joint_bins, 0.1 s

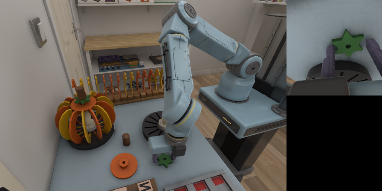R joints 6 59 56 100 -77 65 -28, 527 256 868, 1 0 -100, 100 -10 1, 52. Torso joints 523. Camera 705 519 1311, -24 -79 -56, -96 28 1

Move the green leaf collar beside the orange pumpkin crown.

128 128 128 128 128 128 128 184 128
